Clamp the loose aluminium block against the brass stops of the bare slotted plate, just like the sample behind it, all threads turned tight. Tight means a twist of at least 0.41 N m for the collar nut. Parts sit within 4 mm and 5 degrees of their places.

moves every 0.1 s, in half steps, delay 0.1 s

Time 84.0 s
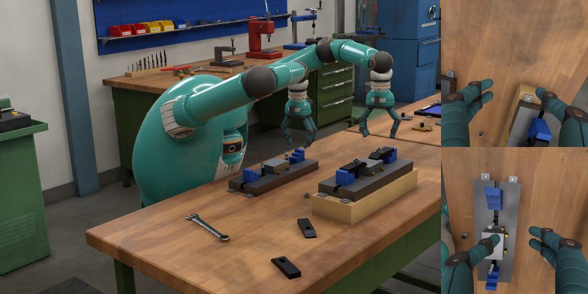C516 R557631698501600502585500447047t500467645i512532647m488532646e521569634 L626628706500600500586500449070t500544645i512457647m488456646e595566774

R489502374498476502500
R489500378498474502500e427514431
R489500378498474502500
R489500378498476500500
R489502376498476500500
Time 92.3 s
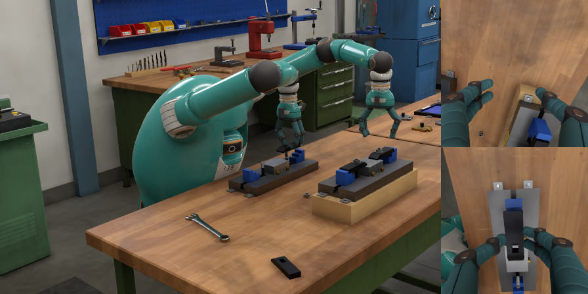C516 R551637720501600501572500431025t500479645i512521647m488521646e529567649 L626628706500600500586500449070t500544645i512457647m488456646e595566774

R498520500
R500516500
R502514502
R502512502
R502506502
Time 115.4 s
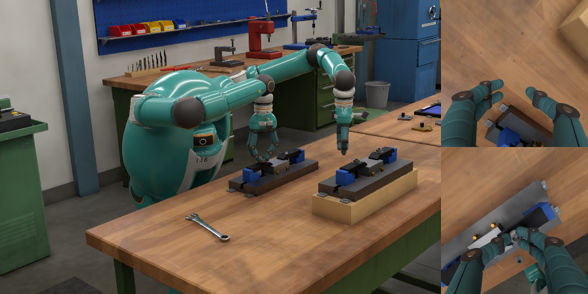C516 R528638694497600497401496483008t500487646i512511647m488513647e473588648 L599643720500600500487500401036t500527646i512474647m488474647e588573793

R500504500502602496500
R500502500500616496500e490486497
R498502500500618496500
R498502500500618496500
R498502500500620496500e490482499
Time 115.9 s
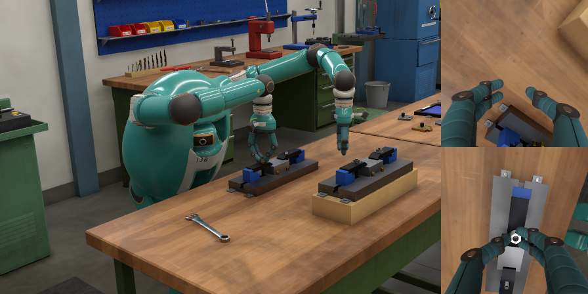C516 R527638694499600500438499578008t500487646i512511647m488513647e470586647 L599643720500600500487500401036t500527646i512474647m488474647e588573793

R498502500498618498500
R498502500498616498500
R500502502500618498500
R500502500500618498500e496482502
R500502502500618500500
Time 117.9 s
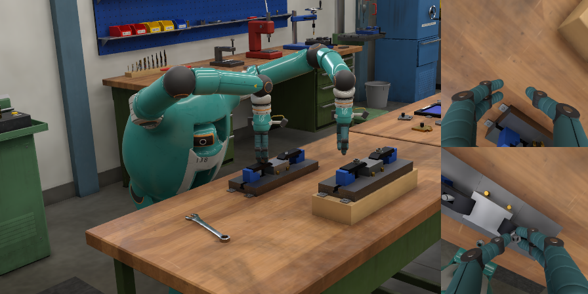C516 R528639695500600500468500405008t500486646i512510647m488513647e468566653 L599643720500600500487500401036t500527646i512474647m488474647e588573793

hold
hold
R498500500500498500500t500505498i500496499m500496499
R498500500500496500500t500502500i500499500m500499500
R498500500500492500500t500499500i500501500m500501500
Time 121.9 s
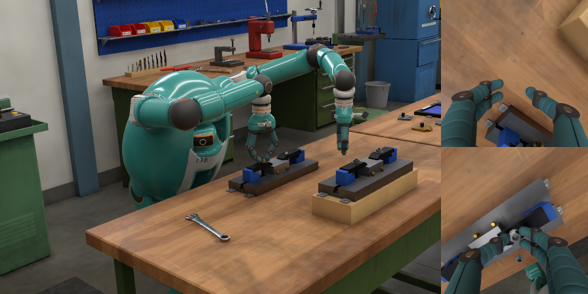C516 R527639694500600500403500474012t500485646i512514647m488514647e471590647 L599643720500600500487500401036t500527646i512474647m488474647e588574793

R500502500500518500500t500510496i500494497m500494497
R500500500500552500500t500508497m500495498
R500500500500590500500e496486500
R500500500498608500500
R500500500498612500500
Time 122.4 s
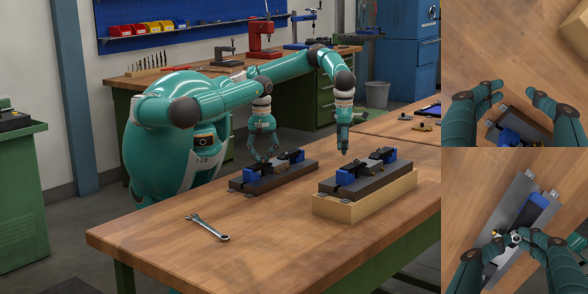C516 R527639694500600500405500532009t500488645i512514646m488513646e470587647 L599643720500600500487500401036t500527646i512474647m488474647e588573793

R500498500500612498500e496488500
R500498500500612498500
R498500500500612500500e496482502
R498500500498610500500
R500500502498612500500t500507497i500494498m500495499
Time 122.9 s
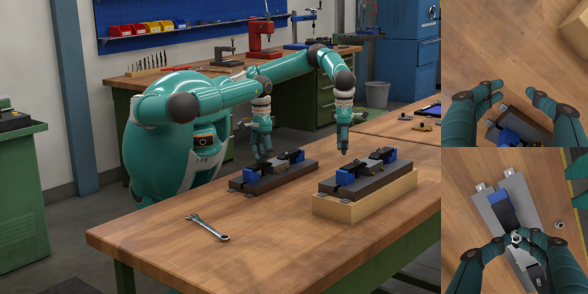C516 R527639694500600500478500597009t500487645i512513646m488513646e469584647 L599643720500600500487500401036t500527646i512474647m488474647e588573793

R500500502500614500500e498484502
R500498502500612498500t500508497
R500498502500612498500t500509496i500494498m500495498
R498500502500612500500t500510496i500493498e496480504
R500500502500610500500m500494498
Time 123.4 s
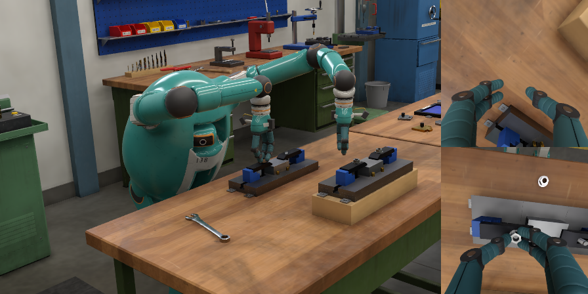C516 R527639694500600500579500561008t500487645i512513646m488512646e468580648 L599643720500600500487500401036t500527646i512474647m488474647e588573793

R500498502498612500500
R500498502498612498500
R500500502500612498500t500508497i500494498m500495498e496482504
R502500500500614498500t500506497i500496498m500497498
R502500500500612500500t500507497i500495498m500496498
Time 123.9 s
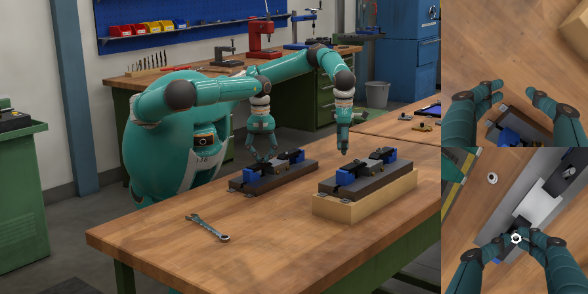C516 R527639695500600500597500474008t500487645i512513646m488512646e468575649 L599643720500600500487500401036t500527646i512474647m488474647e588573793

R502500500500612500500i500496498e499478508
R502498500500612500500t500507498
R502498500498612500500
R502498500498612498500m500496499e497476508
R502498500498612498500
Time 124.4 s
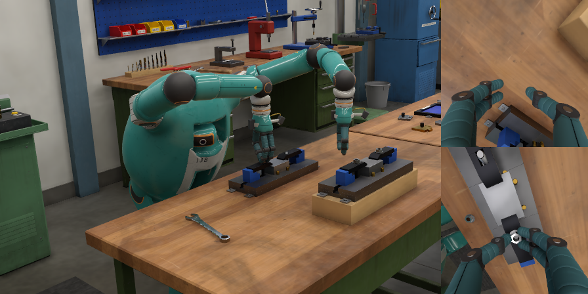C516 R527639695500600500528500404008t500487645i512513646m488513646e468570651 L599643720500600500487500401036t500527646i512474647m488474647e588574793

R500498500500612498500i500495498
R500498500500606500500e499478510
R500500498500568500500
hold
R500498500
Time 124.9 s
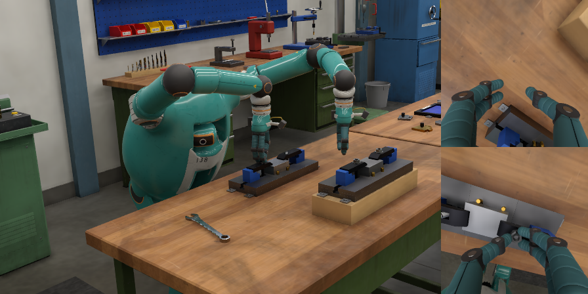C516 R527639695500600500458500409008t500488645i512514646m488513646e467566653 L599643720500600500487500401036t500527646i512474647m488474647e588573793

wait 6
R500496498t500503499i500497499m500498499
R500496496500498500500t500501500i500499500m500499500
R500496496500492500500t500499500i500502500m500502500
R498498496500480500500t500497500i500503500m500503500
R498500498500446500500t500497499i500505500m500505500
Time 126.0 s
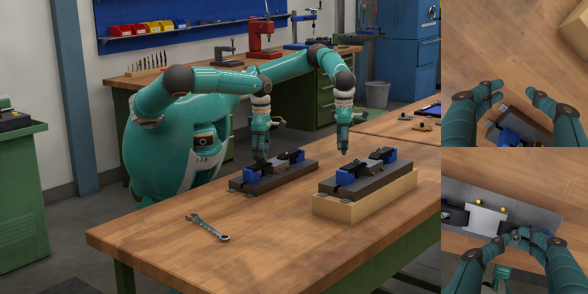C516 R527638694500600500465500406012t500485646i512515647m488514646e467566652 L599643720500600500487500401036t500527646i512474647m488474647e588573793

R498502500500410500500t500493499i500507500m500507500
R500502500500390502500t500493499i500505500m500505500e501518492
R500500500500388502500t500495500
R500500502500388500500
R500500500502388500500
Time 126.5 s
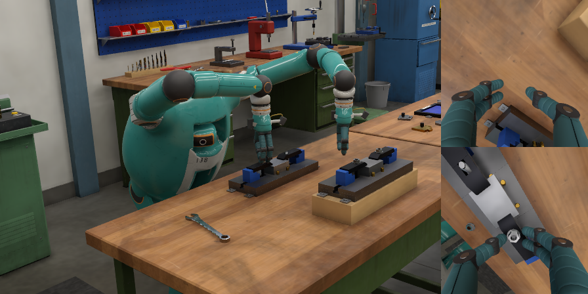C516 R527639694500600500546500411026t500478645i512521647m488520646e467572650 L599643720500600500487500401036t500527646i512474647m488474647e588574793

R500500498502390500500e502518494
R500500498500388502500
R500500500500386500500
R500502500500388500500e500516494
R500500500500388500500
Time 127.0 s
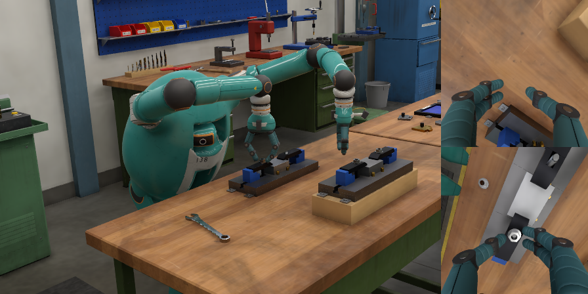C516 R527639694500600500600500494026t500478645i512521647m488521646e468577648 L599643720500600500487500401036t500527646i512474647m488474647e588574793

R500500500500390502500
R500500500500388502500e504514498
R500500500500388502500
R500500500500388500500
R502500500502388500500
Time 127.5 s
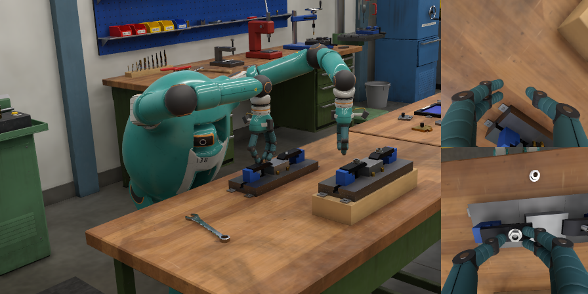C516 R527639694500600500548500588026t500478645i512521647m488521646e469581647 L599643720500600500487500401036t500527646i512474647m488474647e588574793

R500500500502388502500e502512498
R500500500500388502500
R500500500500388500500
R500502500500388500500
R502500500502388500500e504512500
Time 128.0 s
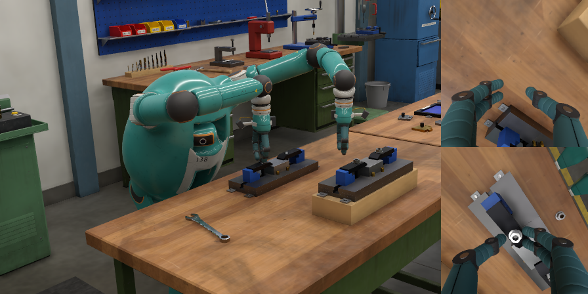C516 R527639694500600500459500591026t500478645i512521647m488521646e469586647 L599643720500600500487500401036t500527646i512474647m488474647e588573793

R502500500500388500500
R500500500500388500500
R500500502500388502500e504512500
R500500502500388502500
R500500502502396500500
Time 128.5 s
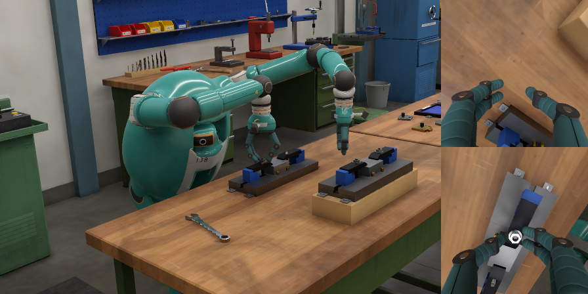C516 R527638694500600500401500512026t500478645i512521647m488521646e470589647 L599643720500600500487500401036t500527646i512474647m488474647e588573793

R500502500502432500500
R500500498500474500500
hold
hold
hold
hold
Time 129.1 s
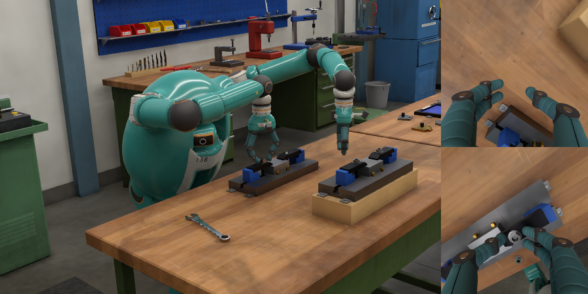C516 R527639694500600500404500472026t500478645i512521647m488521646e470590647 L599643720500600500487500401036t500527646i512474647m488474647e588573793

hold
R500502500
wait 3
R500500502500502500500t500508500i500495500m500495500
R500500502500504500500t500510500
R500500502500504500500t500505500i500495500
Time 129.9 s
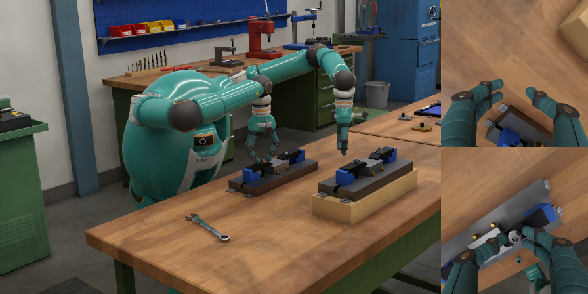C516 R527639694500600500404500474018t500483645i512518647m488518646e471591647 L599643720500600500487500401036t500527646i512474647m488474647e588573793

R500500502500506500500t500504500i500495500m500495500
R500500502500508500500i500495500m500495500
R500500502500518500500t500503499i500498499m500498499e500488502
R500500500500554500500t500507497i500496498m500497498
R500500498498590500500t500511495i500494497m500495497
